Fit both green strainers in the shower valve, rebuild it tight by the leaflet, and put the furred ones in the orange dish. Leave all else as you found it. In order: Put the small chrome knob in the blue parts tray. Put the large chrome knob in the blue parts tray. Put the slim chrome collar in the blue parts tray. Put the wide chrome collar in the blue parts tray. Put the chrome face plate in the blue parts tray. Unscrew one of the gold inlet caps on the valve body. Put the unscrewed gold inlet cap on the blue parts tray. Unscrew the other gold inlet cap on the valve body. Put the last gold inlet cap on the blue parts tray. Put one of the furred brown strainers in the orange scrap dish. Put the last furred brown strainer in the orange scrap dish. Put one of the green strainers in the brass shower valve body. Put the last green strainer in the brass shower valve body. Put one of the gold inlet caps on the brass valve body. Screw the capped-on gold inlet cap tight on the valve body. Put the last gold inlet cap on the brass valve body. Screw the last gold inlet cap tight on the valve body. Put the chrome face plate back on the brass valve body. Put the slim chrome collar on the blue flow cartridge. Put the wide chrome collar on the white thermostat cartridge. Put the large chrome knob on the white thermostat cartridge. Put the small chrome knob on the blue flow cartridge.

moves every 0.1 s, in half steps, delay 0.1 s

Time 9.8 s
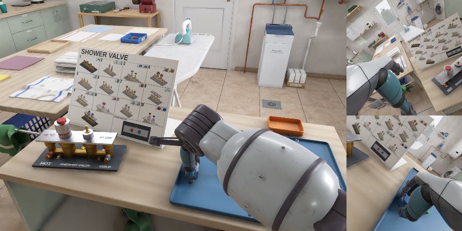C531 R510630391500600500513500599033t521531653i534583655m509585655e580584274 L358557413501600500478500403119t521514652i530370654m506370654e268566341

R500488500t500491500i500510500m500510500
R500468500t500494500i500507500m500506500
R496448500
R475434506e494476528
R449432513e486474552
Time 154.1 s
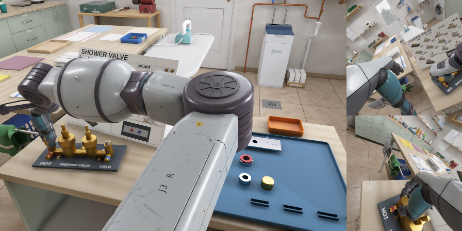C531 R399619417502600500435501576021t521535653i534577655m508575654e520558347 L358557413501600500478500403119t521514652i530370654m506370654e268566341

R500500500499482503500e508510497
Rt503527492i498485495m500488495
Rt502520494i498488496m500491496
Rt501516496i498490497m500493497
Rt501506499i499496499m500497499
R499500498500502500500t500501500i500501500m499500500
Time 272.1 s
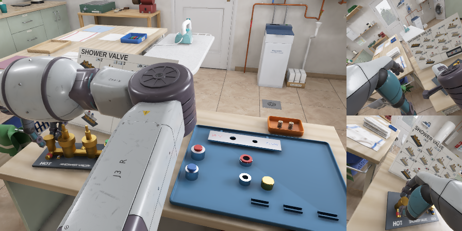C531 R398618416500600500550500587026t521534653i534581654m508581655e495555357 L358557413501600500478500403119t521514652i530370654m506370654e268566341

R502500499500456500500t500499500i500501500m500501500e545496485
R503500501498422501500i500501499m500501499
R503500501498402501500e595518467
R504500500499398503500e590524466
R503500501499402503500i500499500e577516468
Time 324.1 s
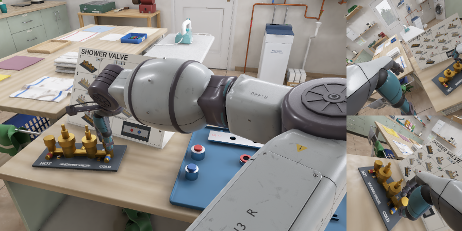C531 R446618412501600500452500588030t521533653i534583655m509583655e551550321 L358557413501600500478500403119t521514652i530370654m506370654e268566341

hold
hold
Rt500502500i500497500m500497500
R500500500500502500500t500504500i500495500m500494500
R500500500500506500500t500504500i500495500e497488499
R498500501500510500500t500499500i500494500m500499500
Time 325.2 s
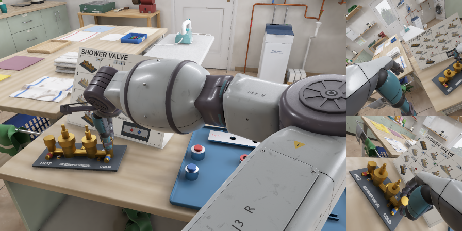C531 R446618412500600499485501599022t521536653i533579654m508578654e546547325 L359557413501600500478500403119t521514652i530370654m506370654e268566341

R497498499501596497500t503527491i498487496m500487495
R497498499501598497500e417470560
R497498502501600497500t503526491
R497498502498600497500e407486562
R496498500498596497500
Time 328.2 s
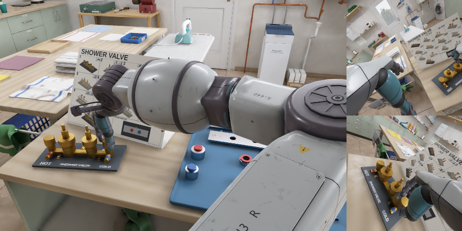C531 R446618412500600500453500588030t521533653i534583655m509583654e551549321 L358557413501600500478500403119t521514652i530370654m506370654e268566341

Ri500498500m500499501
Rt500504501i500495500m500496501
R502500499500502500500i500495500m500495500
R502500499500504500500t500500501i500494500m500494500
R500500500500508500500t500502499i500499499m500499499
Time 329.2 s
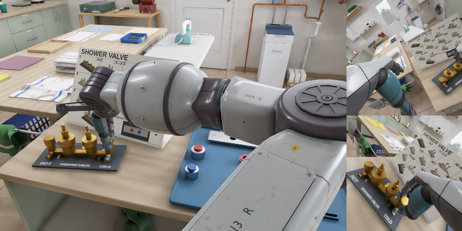C531 R446618412499600499494501600021t521537653i535578654m509579654e547552326 L358557413501600500478500403119t521514652i530370654m506370654e268566341

R496500500501598497500
R497500499501600497500e419480563
R497500499501600497500e405464563
R498498501500600496500e401468561
R498498501498594497500e402460551
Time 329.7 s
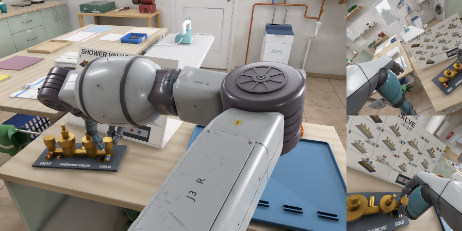C531 R446618412498600500574501567021t521537653i534578654m508578654e528547340 L358557413501600499478500403119t521514652i530370654m506370654e268566341

R498498501498562497500e431462530
R499498498500526496500
hold
R500498500
Rt502523493i498488496m500489496
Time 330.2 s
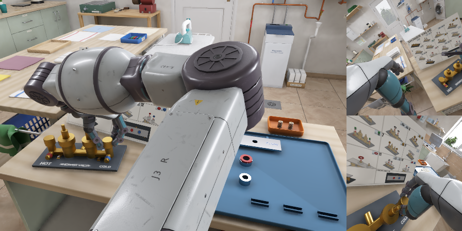C531 R446618412500600500590500544021t521537653i533578654m508578654e519543344 L358557413501600500478500403119t521514652i530370654m506370654e268566341

Rt501509498i499495499m500496499
R500498500498498501500t500499500i500501500m500500499
R500500500498496501500m500500499
R500500500500494500500i500501500m500501500
R500500500500486500500t500500499m500501500
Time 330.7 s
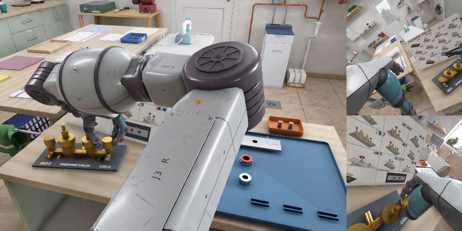C531 R446618412500600500589500546025t521535653i534580655m508580654e519543344 L358557413501600500478500403119t521514652i530370654m506370654e268566341

R500500500500474500500t500498500i500502500m500503500
R500500500500446500500t500498500i500502500e542496473
R502500499501418502500m500502500e570496453
R503498498501402502500
R503498498501398502500e592520436
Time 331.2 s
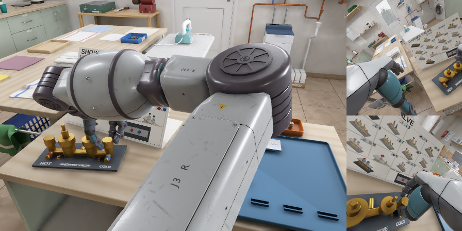C531 R446618412501600499551500586030t521533653i534583655m508583654e532543335 L358557413501600500478500403119t521514652i530370654m506370654e268566341

R502500499499400503500
R502500499499402503500e577526439
R503500501500410504500e558516449
R503500501500418504500m501500500e547516458
R503496501500430504500
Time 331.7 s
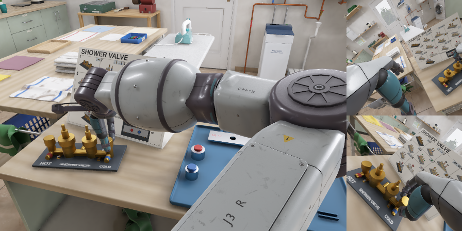C531 R446618412502600500464501593030t521533653i534583655m509583654e548547323 L358557413501600500478500403119t521514652i530370654m506370654e268566341

R503500501500458504500
hold
hold
hold
Rt500502500i500497500m500498500
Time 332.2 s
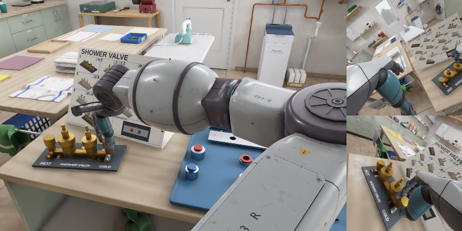C531 R446618412500600500453500588030t521533653i534583655m509583654e551550321 L358557413501600500478500403119t521514652i530370654m506370654e268566341

R500500500500502500500t500505500i500494500m500495500
R500500500500504500500e499490498
R500500500500508500500t500499500i500499500m500495500
R500500500500520500500t501505499i499496499m500498499
R499502498500536500500t502517495i499491497m499493497
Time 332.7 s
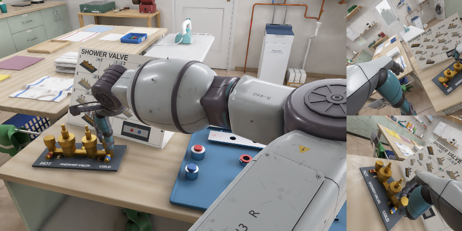C531 R446618412500600500460500592025t521534653i534579655m509579655e550548321 L358557413501600500478500403119t521514652i530370654m506370654e268566341

R499502498500558500500t503528491i498486495m499489495e478494521
R497500499500578500500t503529491i498485495m499488495
R497500499499590498500t503528491i497485495m499487495e445478547
R497500499499596498500e429468555
R498500501501598497500
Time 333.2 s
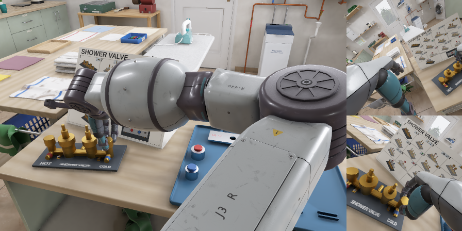C531 R446618412498600500536501593021t521537653i534578655m509579654e540545330 L358557413501600500478500403119t521514652i530370654m506370654e268566341

R498498501500600496500e408478564
R498498501498600497500e404482561
R497498499498596497500
R497498499500566496500
R497498499500530496500
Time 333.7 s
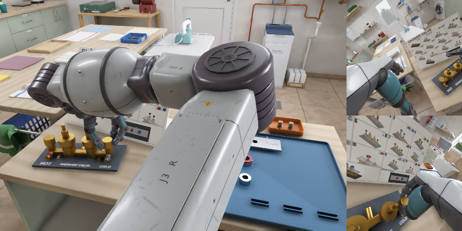C531 R446618412499600500589500545021t520537653i533578655m508579654e520543343 L358557413501600499478500403119t521514652i530370654m506370654e268566341

R499498498
hold
Rt504524492i498487496m500489495
Rt501510497i499494498m500495498
R500500500500498500500t500499500i500501500m499500500
R500500500500496500500m500501500
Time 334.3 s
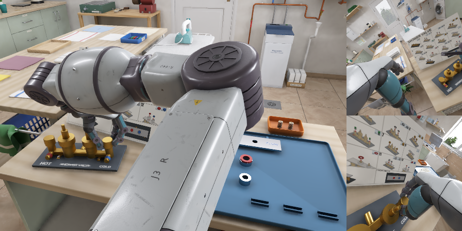C531 R446618412500600500590500544023t521536653i534579655m508579654e519543344 L358557413501600500478500403119t521514652i530370654m506370654e268566341

R500500500500494500500
R500500500500488500500t500499500i500501500m500501500
R500500500500476500500t500498500i500502500m500502500e516490488
R500500500498448501500t500497500i500503500m500503500
R502498499498420501500t500498500i500502500e569500456
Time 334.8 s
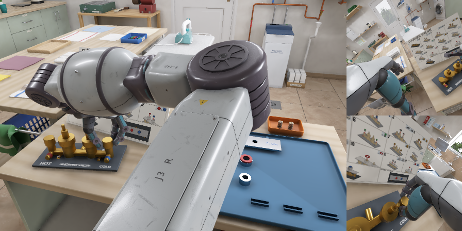C531 R445618413501600499578500562029t521533653i534582655m508582655e523542341 L358557413501600500478500403119t521514652i530370654m506370654e268566341

R503500498501404502500e588506441
R503500498501398502500t500501500
R502500499499398503500e588528437
R503500501500402504500
R503498501500410504500t501500500e564516445
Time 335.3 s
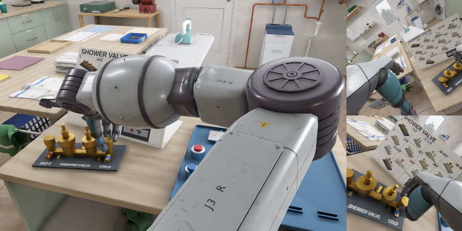C531 R446618412502600499501501600030t521533653i534583655m509584655e544546327 L358557413501600500478500403119t521514652i530370654m506370654e268567341

R503500501500418504500
R501496502500428504500e536520470
R501502502500454504500
hold
R500502500
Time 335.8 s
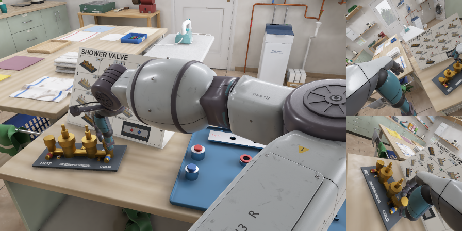C531 R446618412501600500453500588030t521533653i534583655m509584655e551549321 L358557413501600500478500403119t521514652i530370654m506370654e268566341

hold
hold
hold
Rt500503500i500495500m501496500
R502500499500502500500t500505500i500494500m501495500
R502500499500504500500i500494500m500495500
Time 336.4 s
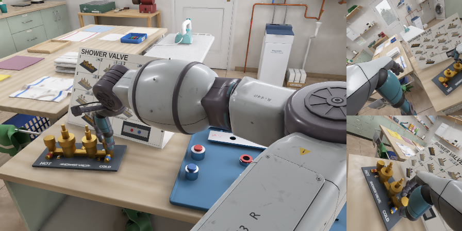C531 R446618412500600500453500588027t521534653i534581655m509582655e551550321 L358557413501600500478500403119t521514652i530370654m506370654e268566341

R500500500500508500500t499500500i500498500m500499500
R500500500500520500500t501510498i499493498m499495498e494484502
R500500500500536500500t502521494i498489496m499490496e486490511
R499502498499560498500t504529490i497485495m499486494e486528526
R497500499499580498500
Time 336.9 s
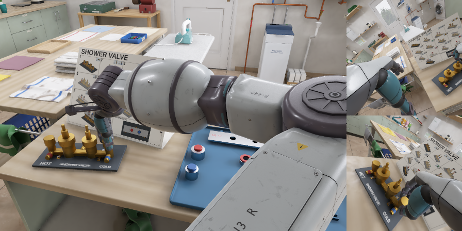C531 R446618412500600499472500596022t521536653i534578655m509579654e549550323 L358557413501600500478500403119t521514652i530370654m506370654e268566341

R497500499500592500500t504528490i497483494m500486494e451514553
R497500499501598497500
R497500499501600497500e418480565
R497500499500600496500e407460562
R498498501498598497500e403468560
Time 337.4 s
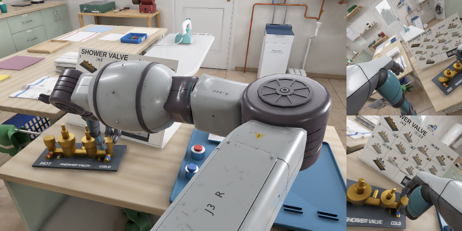C531 R446618412498600500554501584021t521537653i534578655m509578654e532549337 L358557413501600500478500403119t521514652i530370654m506370654e268566341

R498498501498594497500e405458549
R497498499498562497500e430462531
R497498499500526496500
hold
hold
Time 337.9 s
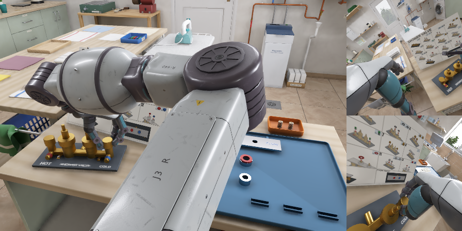C531 R446618412500600500590500544021t521537653i534578655m509578654e519543344 L358557413501600499478500403119t521514652i530370654m506370654e268566341

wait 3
R497496499
hold
hold
Rt502516496i499491498m499492498
R499498498500498500500t500502500i500499500m500499500
R499498498500496500500t500499500i500501500m500501500
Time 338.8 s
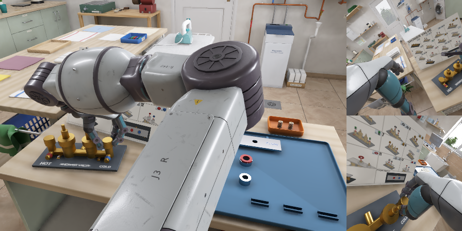C531 R446618412500600500589500545023t521536653i534579655m509580655e519543344 L358557413501600500478500403119t521514652i530370654m506370654e268566341

R500498500498494501500
R498500501500486500500t500499499i499500499m500500499
R500500500500472500500i499500499m500500499
R499500498500442500500t500497500i500502500m500503500e547496470
R502498499501416502500i500502500m500503500e575496450
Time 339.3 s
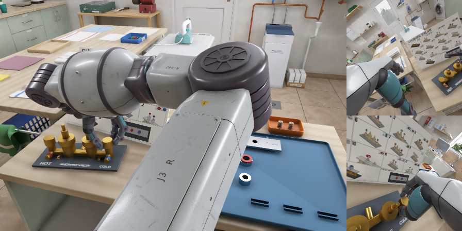C531 R445618412501600499577500564027t521534653i534582655m509582654e524542341 L358557413501600500478500403119t521514652i530370654m506370654e268566341

R502498499501402502500i500502500
R502500499499398503500t500500501e592520436
R502502499499398503500t500501500
R504500500499402503500t500501500m500499500e575526440
R504500500500412504500e559516448
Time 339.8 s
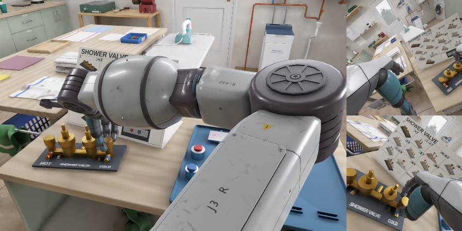C531 R445618412502600499498501600030t521533653i534583655m509584654e544546327 L358557413501600500478500403119t521514652i530370654m506370654e268566341

R503498501500420504500
R501498502500432504500e532518472
R501502502500462504500
R501502502500488504500
hold
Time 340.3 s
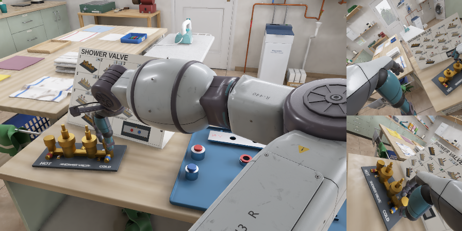C531 R446618412500600500453500588030t521533653i534583655m509583654e551549321 L358557413501600500478500403119t521514652i530370654m506370654e268567341

hold
R500500500500500500500
Ri500499500
Rt500504500i500495500m500496500
R503500501500502500500t500505500m500495500
R503500501500504500500t500499500i500494500m500495500
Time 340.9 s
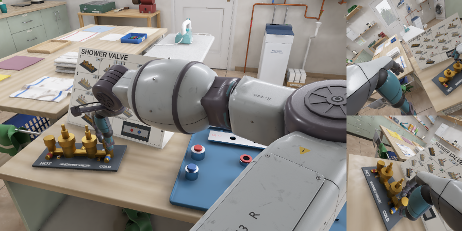C531 R446618412500600500453500588025t521534653i534580655m509581655e551549321 L358557413501600500478500403119t521514652i530370654m506370654e268567341

R500500500500506500500t500501500i500499500m500499500
R500502500500516500500t501513497i499494498m499494498
R500502500500530500500t502525493i498490496m499490495
R499500498499550498500t503530490i498486495m499487494e483496518
R499500498499572498500
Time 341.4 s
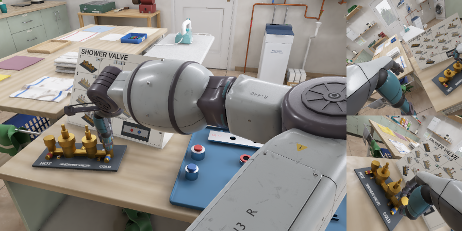C531 R446618412500600500474500597022t522537653i534579654m509579654e549548323 L358557413501600500478500403119t521514652i530370654m506370654e268566341

R498500501500588500500i498485495m499486494e449474542
R498500501500596500500
R498498501501598497500e417468560
R498498501500598496500
R498498501500598496500e407482562
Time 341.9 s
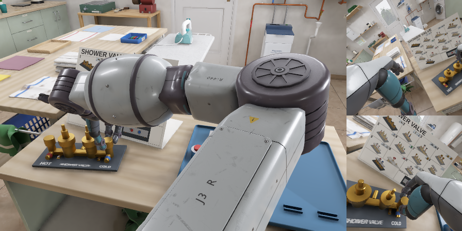C531 R446618412499600500555501584021t521537653i534578654m508579654e533543335 L358557413501600500478500403119t521514652i530370654m506370654e268566341

R498498501498600497500
R497498499498578497500e426498545
R499498498498540497500
hold
hold
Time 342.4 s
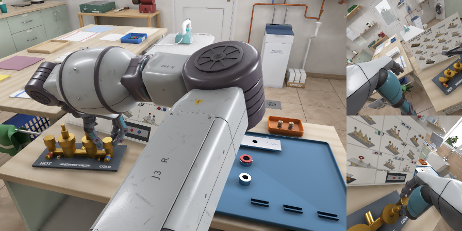C531 R446618412500600500590500544021t521537653i534578654m508579654e519543344 L358557413501600499478500403119t521514652i530370654m506370654e268566341

hold
R499498498500498500500t501514496i498493498m500493498
Rt499500500i500499500m500499500
R500498500500496500500t500499500i500501500m500501500
R500500500500494500500
R499500498500486500500t500500499i500501500
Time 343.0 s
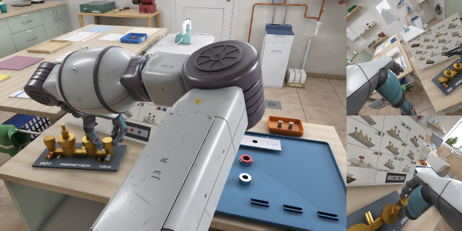C531 R446618412500600500589500546025t522535653i535580655m508580655e519542344 L358557413501600500478500403119t521514652i530370654m506370654e268566341

R499500498500472500500t500499500m500501500
R500500500500442500500t500498500i500502500m500503500e547496470
R503500501498414501500i500502499m500503499
R502500499498400501500e590508440
R503500498501398502500m500500499
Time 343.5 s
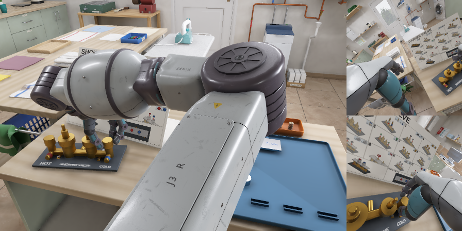C531 R445618412501600499557500582029t522533653i535582654m508583654e532543335 L358557413501600500478500403119t521514652i530370654m506370654e268566341

R502498499502400503500i499500501m500499501e587524435
R502502499500404504500i499500501m501500501e577526439
R503500501500412504500e559516448
R504500502500420504500
R504498502500432504500e532518472
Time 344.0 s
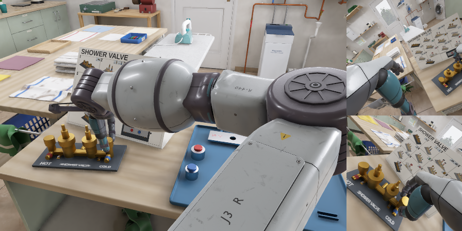C531 R446618412502600500476501597030t522533653i534583655m509583654e549547323 L358557413501600500478500403119t521514652i530370654m506370654e268566341

R503500501500460504500
hold
hold
hold
hold
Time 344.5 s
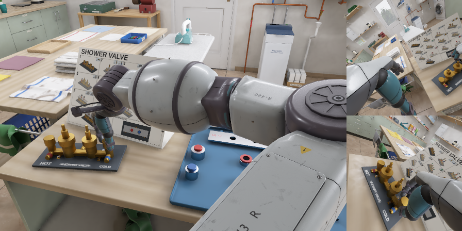C531 R446618412500600500453500588030t522533653i534583655m509583654e551549321 L358557413501600500478500403119t521514652i530370654m506370654e268566341

hold
R503502501
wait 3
Rt500502500i500497500m500498500
R500500500499502498500t500505500i500494500m500495500
R500500500499504498500
